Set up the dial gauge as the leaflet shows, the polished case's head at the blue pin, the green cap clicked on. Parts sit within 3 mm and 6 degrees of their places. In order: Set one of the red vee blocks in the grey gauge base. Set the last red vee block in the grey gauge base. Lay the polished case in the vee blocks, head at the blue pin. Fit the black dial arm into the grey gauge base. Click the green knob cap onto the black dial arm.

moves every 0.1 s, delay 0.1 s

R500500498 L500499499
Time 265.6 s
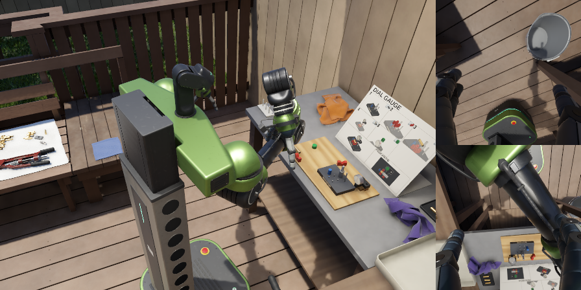C541 R546704477502600501464500593126t500425646i512574647m488574647e562723528 L473818698500600502599500484126t500575645i512426647m488426647e451775614

R500499498 L500498499
R500497498e500499500 L500495499e500495501
R499493498e499495500 L500491499e500492501
R499488498e499490500 L500487499e500487501
R499484498e499486500 L500483498e500483501
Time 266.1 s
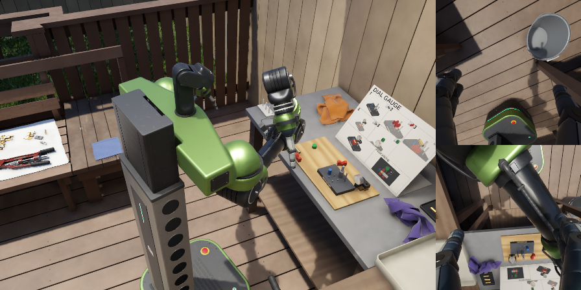C541 R546703477502600501464500593126t500425646i512574647m488574647e562722528 L473817698500600502599500484126t500575645i512426647m488426647e451774615

R500480499e500482500 L500479498e500479500
R500477499e500479500 L500475498e500475500
R500473498e500475500 L500472499e500472501
R500469498e500471500 L499468499e500471502
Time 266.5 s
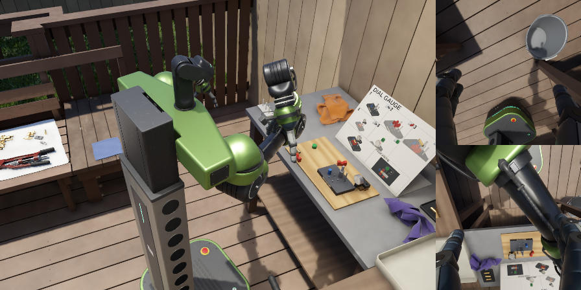C541 R546696477502600501464500593126t500425646i512574647m488574647e562716528 L473810698500600502599500484126t500575645i512426647m488426647e451768614

R499467498e500469500 L499466499e500471502
R499470498e500471500 L499468499e500472501
R499472498e500474500 L500471499e501472501
R500474498e500476500 L500473498e501473501
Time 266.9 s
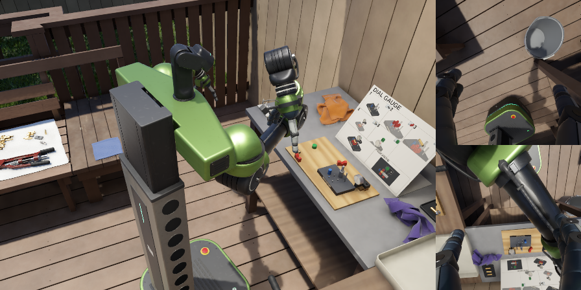C541 R546686477502600501464500593126t500425646i512574647m488574647e562705528 L473800698500600502599500484126t500575645i512426647m488426647e451759615

R500474498e500476500 L500473498e501473501
R500473498e500476500 L500472498e501473501
R500474498e499476500 L500473499e500473501
R500475498e499477500 L500474499e500473501
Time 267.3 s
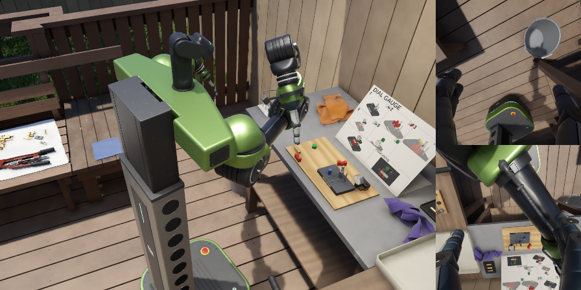C541 R546677477502600501464500593126t500425646i512574647m488574647e562697528 L473791698500600502599500484126t500575645i512426647m488426647e451750615

R500476498e499478500 L500475499e500473501
R499474498e499476500 L500473498e500473501
R499474498e499476500 L500472498e500473501
R499474498e499476500 L500472498e500473501
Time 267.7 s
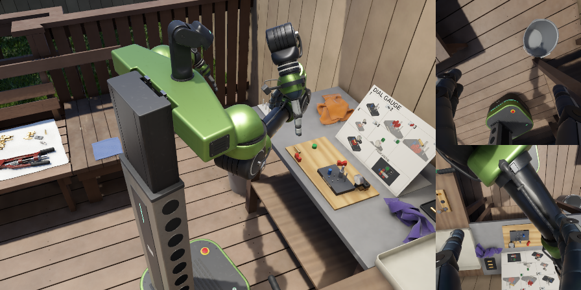C541 R546668477502600501464500593126t500425646i512574647m488574647e562688528 L473783698500600502599500484126t500575645i512426647m488426647e451742615

R500474498e500477500 L499473499e500473501
R500474498e500477500 L499473499e500473501
R500474498e500476500 L499473499e500473501
R500476498e499478500 L500475498e501473501
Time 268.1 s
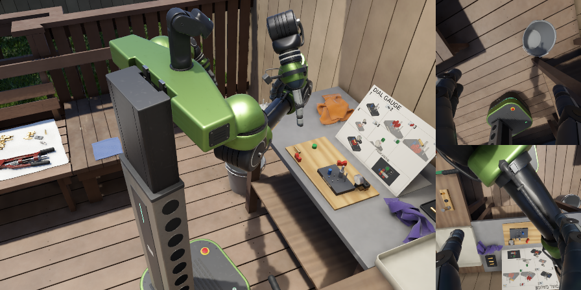C541 R546660477502600501464500593126t500425646i512574647m488574647e562679528 L473774699500600502599500484126t500575645i512426647m488426647e451733615

R499474498e499476500 L500473498e501472501
R499474498e499476500 L500473498e501472501
R499473498e499475500 L500472499e501472501
R500474498e500476500 L500472499e501473501
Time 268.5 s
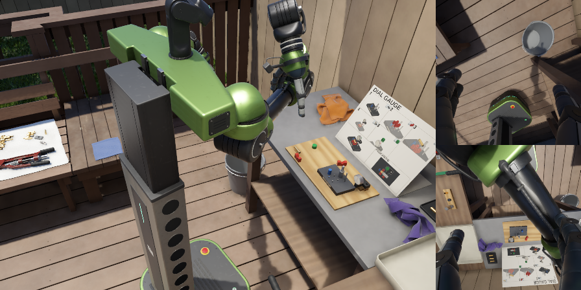C541 R546651477502600501464500593126t500425646i512574647m488574647e562671528 L473765698500600502599500484126t500575645i512426647m488426647e451725615

R500476498e500478500 L500474499e501474501
R500476498e500479500 L500475498e500474501
R500474498e500477500 L500473498e500473501
R500474498e500476500 L500473498e500472501
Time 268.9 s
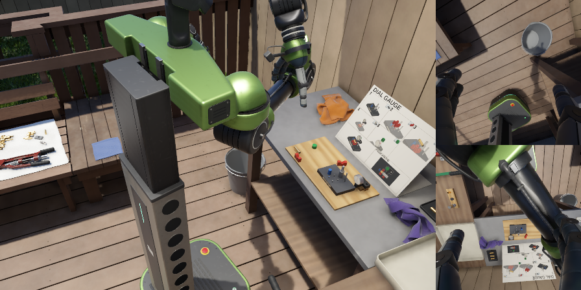C541 R546643477502600501464500593126t500425646i512574647m488574647e562663528 L473757699500600502599500484126t500575645i512426647m488426647e451716615

R499474498e499476500 L499473498e500472501
R499474498e499476500 L499472498e500472501
R499473498e499475500 L499472498e500472501
R500472498e500475500 L500471499e501471501
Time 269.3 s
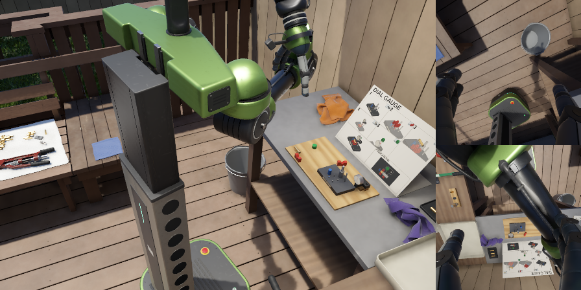C541 R546634477502600501464500593126t500425646i512574647m488574647e562654528 L473748698500600502599500484126t500575645i512426647m488426647e451708615

R500473498e500475500 L500472499e501471501
R500474498e500476500 L500472498e501472501
R500475498e500477500 L500473498e501472501
R499474498e500476500 L500473498e501472501
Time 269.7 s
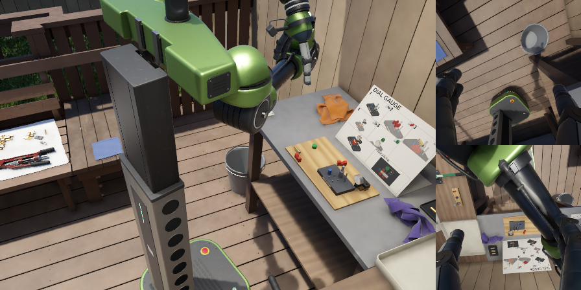C541 R546625478502600501464500593126t500425646i512574647m488574647e562645528 L473739699500600502599500484126t500575645i512426647m488426647e451699615

R499473498e500475500 L500472498e501472501
R499473498e500475500 L500472498e501472501
R500473497e500475500 L499472498e500472501
R500474497e500476500 L499473498e500472501
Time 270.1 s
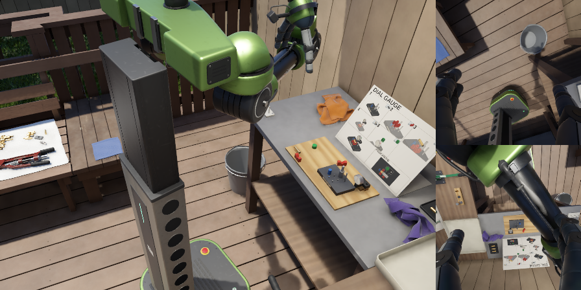C541 R546616478502600501464500593126t500425646i512574647m488574647e562636528 L473731698500600502599500484126t500575645i512426647m488426647e451690615

R500475497e500477500 L499473499e500472501
R499477498e499479500 L500475498e501473501
R499480498e499482500 L500478498e501473501
R499483498e499486500 L500482498e501477501
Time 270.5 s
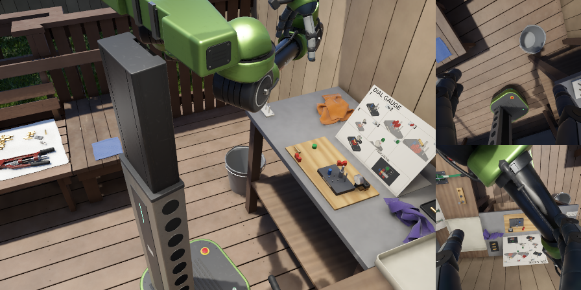C541 R546608477502600501464500593126t500425646i512574647m488574647e562628528 L473722699500600502599500484126t500575645i512426647m488426647e451681615

R500488498 L500487498e501483501
R500492498 L500492498e501490501
R500496498 L500495499
hold
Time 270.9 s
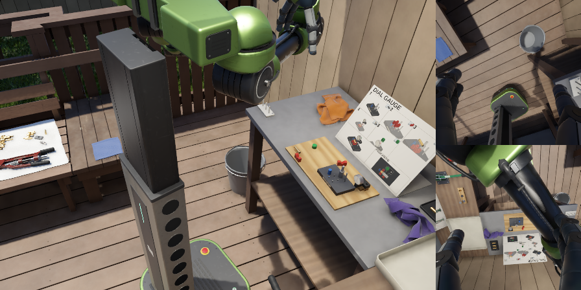C541 R546604478502600501464500593126t500425646i512574647m488574647e562623528 L473719698500600502599500484126t500575645i512426647m488426647e451675614

hold
hold
hold
B501501497
B503502488
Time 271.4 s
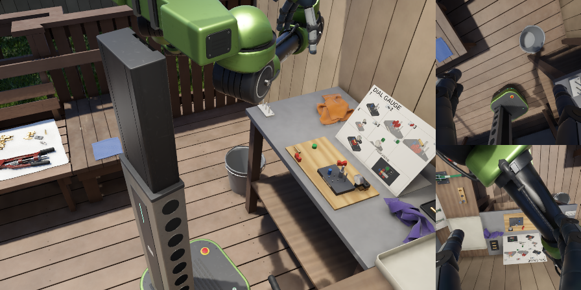C541 R546604478502600501464500593126t500425646i512574647m488574647e562623528 L473718699500600502599500484126t500575645i512426647m488426647e451675614

B506505474
B509508459
B513510446
B515512436
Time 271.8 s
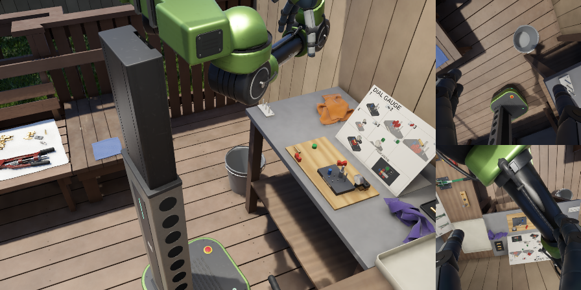C541 R546604473502600501472500596126t500425646i512574647m488574647e566623523 L493718700501600502597500475126t500575645i512426647m488426647e461675618

B517513429
B518514425
B518513425
B517513428
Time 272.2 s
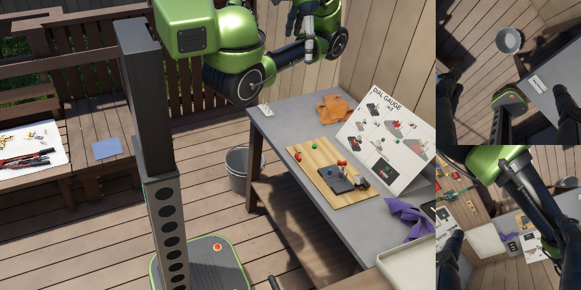C541 R546604465502600500493500600126t500425646i512574647m488574647e575623510 L541719698501600502589500455126t500575645i512426647m488426647e491675624

B515512434
B513511443
B510508455
B507505469
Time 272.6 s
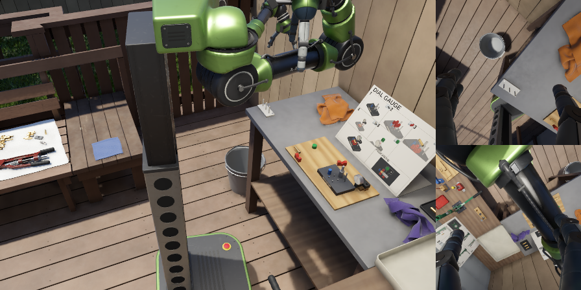C541 R544604457502600500511500599126t500425646i512574647m488574647e580623495 L581718687501600502580500440126t500575645i512426647m488426647e520675623

B504503485
hold
hold
hold
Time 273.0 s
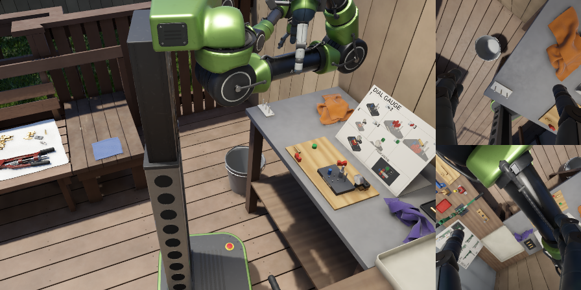C541 R543604456502600500515500599126t500425646i512574647m488574647e582622491 L590718684501600502577500437126t500575645i512426647m488426647e528675622

hold
L500499498
hold
hold
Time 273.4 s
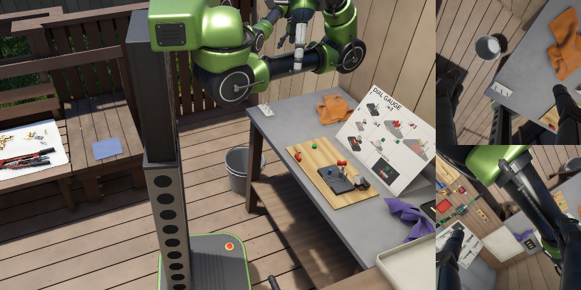C541 R543604456502600500515500599126t500425646i512574647m488574647e582623491 L590718684501600502577500437126t500575645i512426647m488426647e528675622

hold
hold
L500500492502501498500t500494500i500506500m500506500
L502502483503502497500t500488500i500512500m500512500
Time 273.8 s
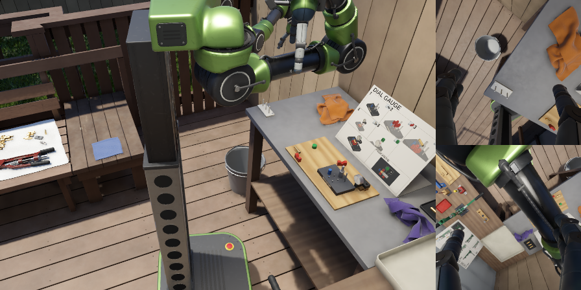C541 R543604456502600500515500599126t500425646i512574647m488574647e582623491 L590718684501600502577500437126t500575645i512426647m488426647e528675622

L507506467506504494500t500488500i500512500m500512500
L509510454509506491500t500489500i500511500m500511500
L512513442511509489500t500489500i500511500m500511500
L513515436511510488500t500489500i500511500m500511500
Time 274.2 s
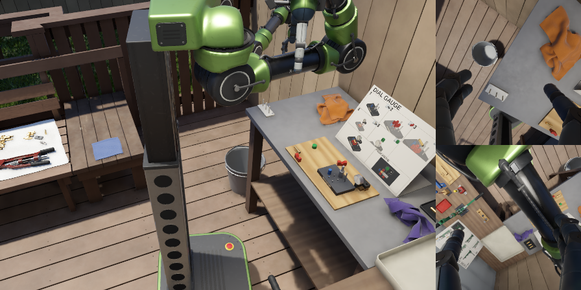C541 R543604456502600500515500599126t500425646i512574647m488574647e582623491 L592721674509599509574499433102t500560646i512441647m488441647e526684614

L514516432510511488500t500489500i500511500m500511500
L515518432509512489500t500489500i500511500m500511500
L515518432508513490500t500489500i500511500m500511500
L516519432507513491500t500489500i500511500m500511500
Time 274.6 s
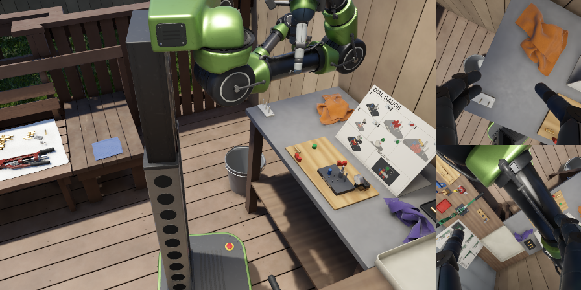C541 R543604456502600500515500599126t500425646i512574647m488574647e582623491 L598727652524595519565499424074t500546646i512455647m488455647e519699595

L516519432506514492500t500489500i500512500m500512500
L516519432505514494500t500488500i500512500m500512500
L516519433503514496500t500488500i500512500m500512500
L516520433502514497500t500487500i500512500m500512500
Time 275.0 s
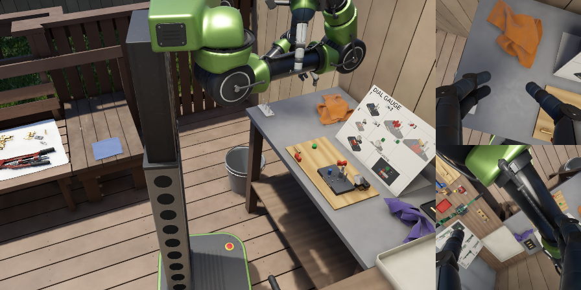C541 R543604456502600500515500599126t500425646i512574647m488574647e581623492 L604733630535591521552500414047t500532646i512469647m488469647e512706581

L516521434500515498500t500490497i500507498m500507498
L516521434500515499500t500497500i500503500m500503500
L517521435499515500500t500493498i500506499m500506499
L517522434499515501500t500483494i500513496m500513496
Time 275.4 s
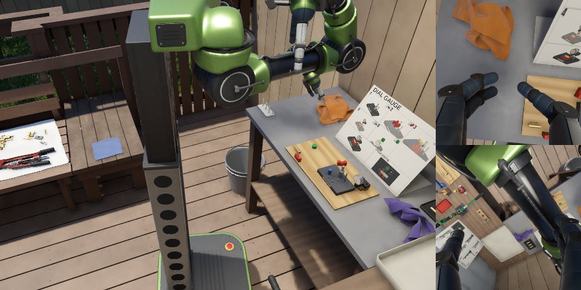C541 R543604456502600500515500599126t500425646i512574647m488574647e581623492 L610740608539591516537500407028t500522645i512477646m488477646e509708573

L517523435498515502500t500497500i500502500m500502500
L517524435498514503500t500506502i500497501m500497501
L517524436498514503500
L517526436499514504500i500497501m500497501
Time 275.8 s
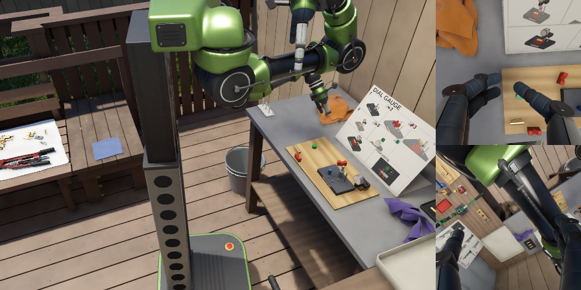C541 R543604456502600500515500599126t500425646i512574647m488574647e581623492 L616748586539592508521500402020t500518644i512481646m488481646e510708569

L517528437499514504500
L518529438500513504500
L518532440500512504500
L518534442501511504500
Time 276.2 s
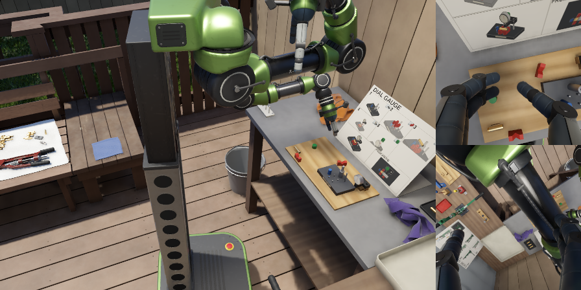C541 R543604456502600500515500599126t500425646i512574647m488574647e581623492 L622758565535594502505500400025t500521645i512480646m488480646e516707566

L516537449502510504500
L514537458503509503500
L510533471502507502500
L506526483502505501500
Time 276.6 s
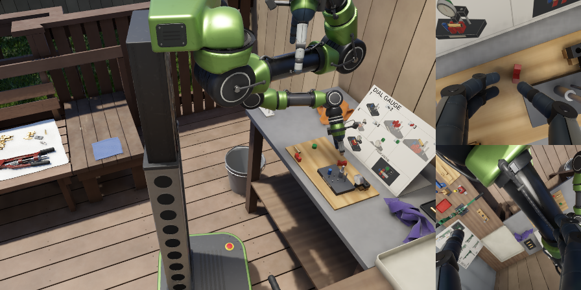C541 R543604455502600500515500599126t500425646i512574647m488574647e581623492 L628771548530595501494503400025t500521645i512480646m488480646e525703562

L503516493
L500507497
hold
hold
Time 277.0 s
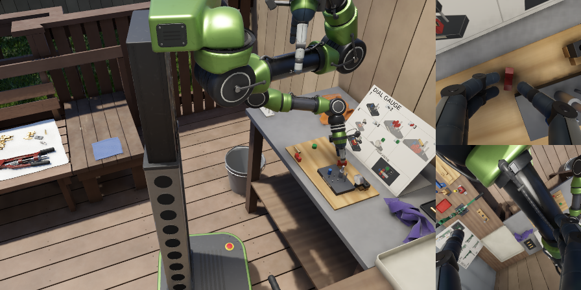C541 R543604456502600500515500599126t500425646i512574647m488574647e581623492 L629777546530595501491504401025t500521645i512480646m488480646e530701561

hold
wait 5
L500502499
L501507499500499500500
L502513499
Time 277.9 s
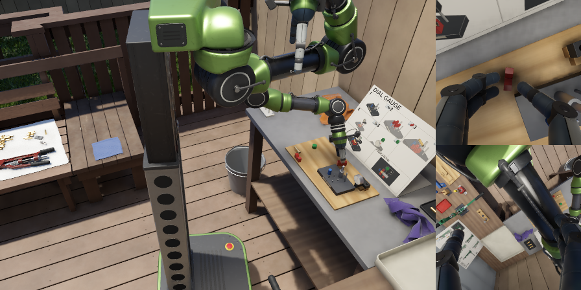C541 R543604455502600500515500599126t500425646i512574647m488574647e581623492 L630777545530595501491504401025t500521645i512480646m488480646e530701561

L502517500
L502516500
L501512500
L500506500
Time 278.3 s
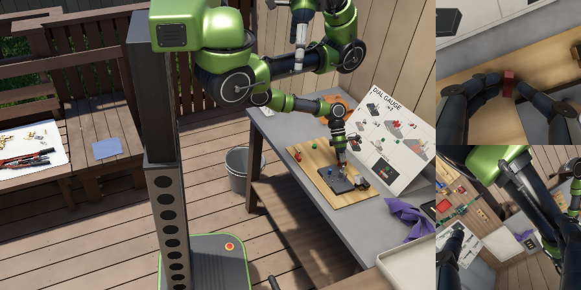C541 R543604455502600500515500599126t500425646i512574647m488574647e581623492 L631782545530596501492504400025t500521645i512480646m488480646e533700561

hold
hold
hold
L499501499t500496500i500505500m500505500
hold
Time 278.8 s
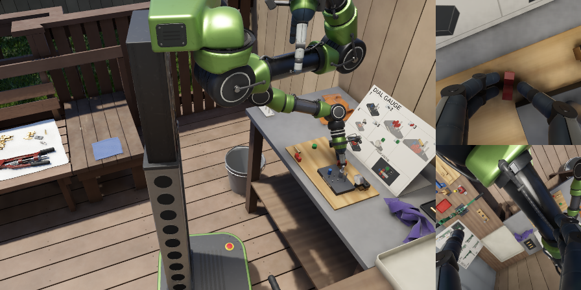C541 R543604455502600500515500599126t500425646i512574647m488574647e581623492 L631784546530595501492504400024t500521645i512480646m488480646e534699561

Lt500496500i500505500m500505500
Lt500496500i500505500m500505500
Lt500496500i500505500m500505500
Lt500496500i500505500m500505500
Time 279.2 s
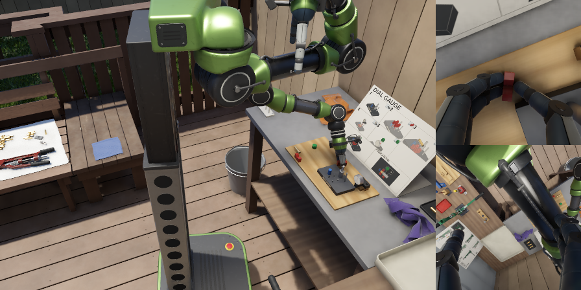C541 R543604455502600500515500599126t500425646i512574647m488574647e581623492 L631784545530595501492504400013t500516645i512486647m488486647e535699561

Lt500501500i500501500m500501500
Lt500496498i500503498m500503498
Lt500491496i500507497m500507497
L499498500t500487494i500509496m500509496
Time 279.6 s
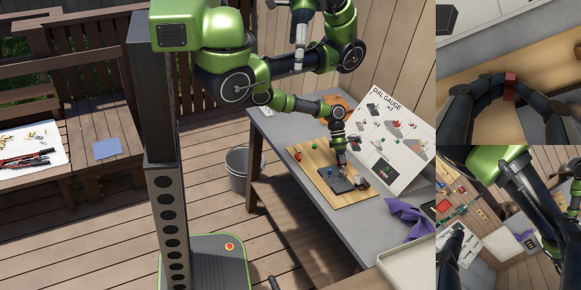C541 R543604456502600500515500599126t500425646i512574647m488574647e581623492 L631784545530595501492504400011t500515645i512488646m488487646e535699561

L498492500t500488495
L496484500499499499500
L490472500498497497500
L482461499497494495500
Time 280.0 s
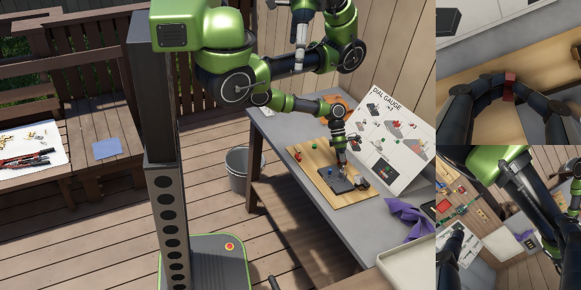C541 R543604455502600500515500599126t500425646i512574647m488574647e581623492 L630781545530595501492503400009t500514644i512488646m488488646e533700561

L471454493495490495500m500509497
L461453484494487495500
L456462471493486497500
L455476459493485499500
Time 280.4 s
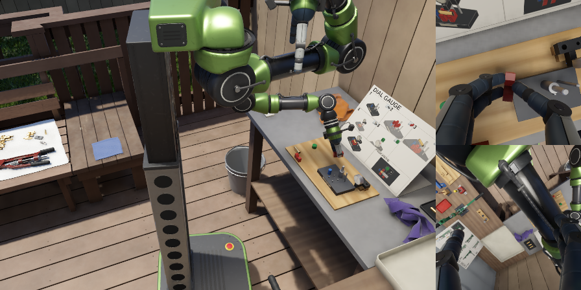C541 R543604456502600500515500599126t500425646i512574647m488574647e581623492 L621767543535594499503498400009t500514644i512488646m488488646e517707560

L464496449495484502500
L477513444498484504500
L496525449502485505500
L509531457505487506500
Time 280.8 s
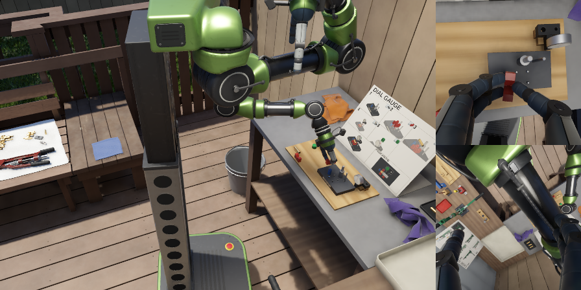C541 R543604455502600500515500599126t500425646i512574647m488574647e581623492 L610766527533594502522494403009t500514644i512488646m488488646e503710558

L516527470506490505500
L515519481506493504500
L509510490504496502500
hold
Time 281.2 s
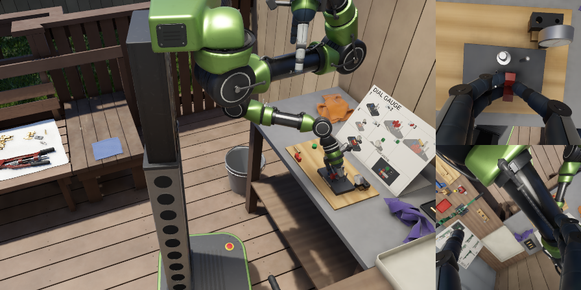C541 R543604455502600500515500599126t500425646i512574647m488574647e581623492 L615775517526596512533502406009t500514644i512488646m488488646e512708553

hold
hold
hold
hold
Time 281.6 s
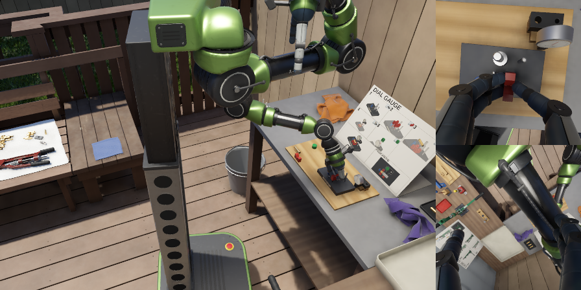C541 R543604455502600500515500599126t500425646i512574647m488574647e581623492 L616775516526596513534503406009t500514644i512488646m488488646e514707551

hold
hold
L499500501499500500500
L499503502497499500500
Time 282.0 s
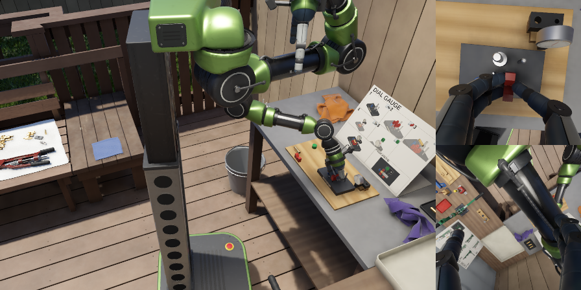C541 R543604455502600500515500599126t500425646i512574647m488574647e581623492 L616775516526596513534503406009t500514644i512488646m488488646e514707551

L500505503496498500500
L500506502
L500505501498499500500
L499505500
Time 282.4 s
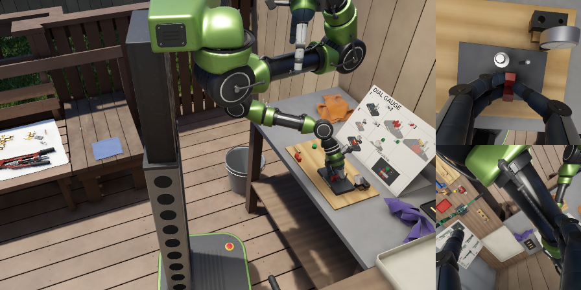C541 R543604455502600500515500599126t500425646i512574647m488574647e581623492 L616777517526596510535500406009t500514644i512488646m488488646e514707552

L499505499
L499505500
L499504500
hold
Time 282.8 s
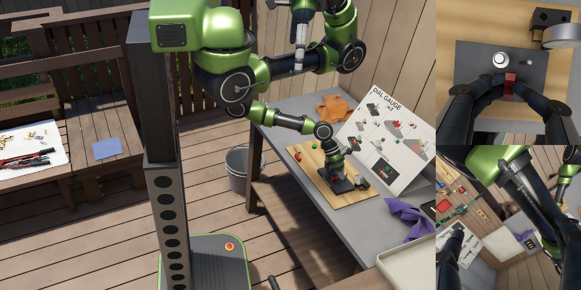C541 R543604455502600500515500599126t500425646i512574647m488574647e581623492 L616779517526596509535499406009t500514644i512488646m488488646e514707552

L499501500
Lt500490497m500510496
hold
hold
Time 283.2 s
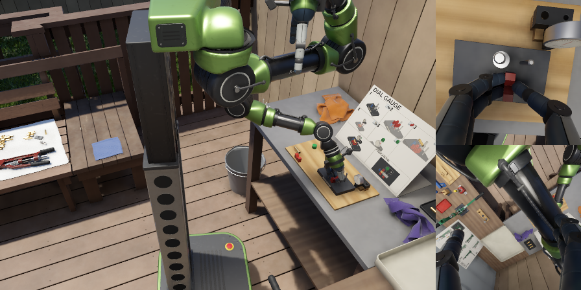C541 R543604455502600500515500599126t500425646i512574647m488574647e581623492 L616780517526596509535499406009t500514645i512488646m488488646e514707552

hold
hold
hold
Lt500495498i500504499m500505498
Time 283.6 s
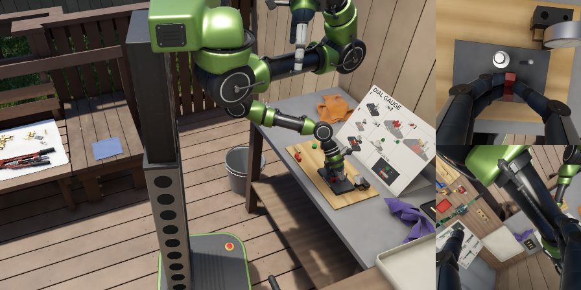C541 R543604455502600500515500599126t500425646i512574647m488574647e581623492 L616780517526596509535499406009t500514645i512488646m488488646e514707552

Lt500501500i500501500m500501500
Lt500502500i500499500m500498500
Lt500502500i500498500m500498500
hold
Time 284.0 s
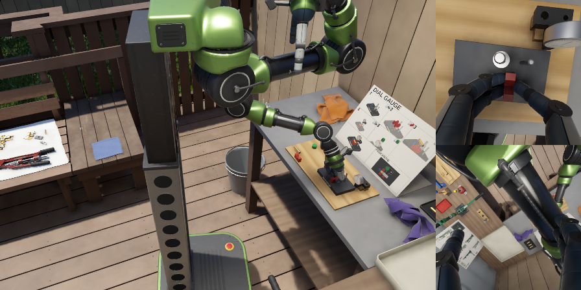C541 R543604455502600500515500599126t500425646i512574647m488574647e581623492 L616780517526596509535499406012t500516645i512487646m488486647e514707552

Lm500499500
Li500499500
hold
Lt500499500
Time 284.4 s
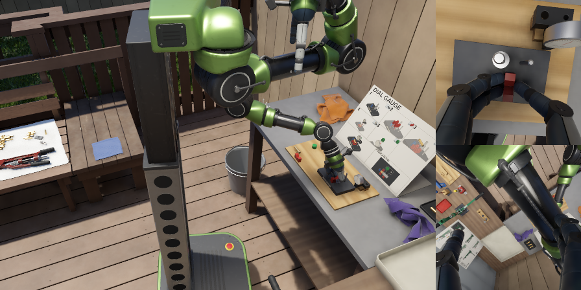C541 R543604455502600500515500599126t500425646i512574647m488574647e581623492 L616780517526596509535500406014t500517645i512486646m488485647e514707552

Li500499500
hold
hold
L499492500t500508500i500489500m500491500
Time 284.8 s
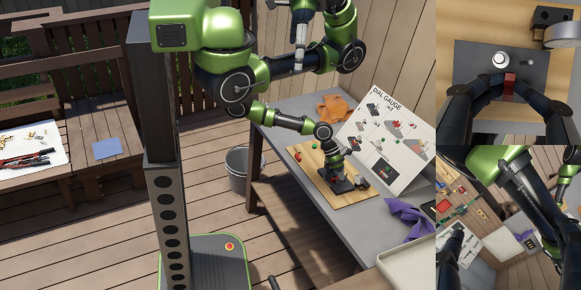C541 R543604455502600500515500599126t500425646i512574647m488574647e581623492 L616780517526596509535499406013t500516645i512486646m488485647e514707552

L497485502498500499500t500515500i500480499m500484500
L490476509493500495500t500514500i500479499
L480471519487499492500i500490500
L468472532485497490500i500499501
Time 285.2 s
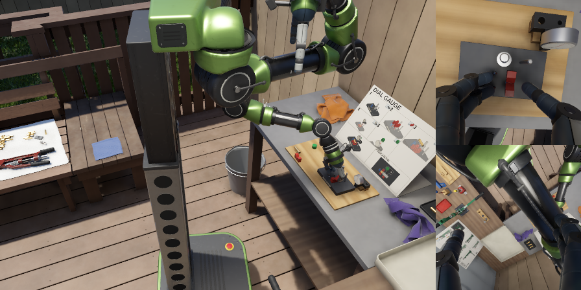C541 R543604455502600500515500599126t500425646i512574647m488574647e581623492 L615775518528596505535495407043t500530645i512468645m488472647e512708553

L458478542485496491500
L453488548490494494500
L452496550495493498500
L452502549501491503500
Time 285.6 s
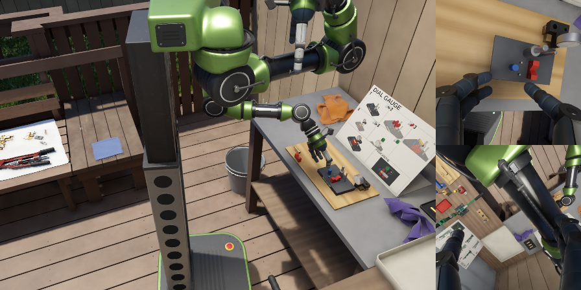C541 R543604456502600500515500599126t500425646i512574647m488574647e581623492 L602768532537593492538477411045t500531645i512469646m488469647e491711559

L454507548506491508500
L457512543508491512500
L463517538509492514500
L473519529508494512500
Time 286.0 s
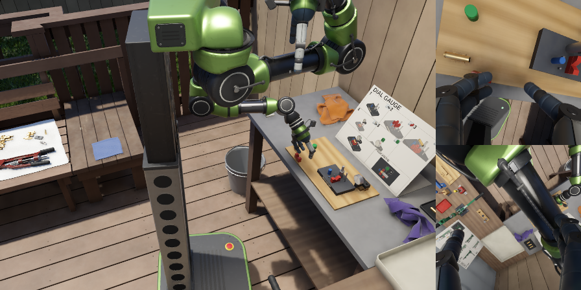C541 R543604455502600500515500599126t500425646i512574647m488574647e582623492 L587771547529596500549485414045t500531645i512469647m488469647e477711559

L484517519506496509500
L492512509504498506500
hold
hold
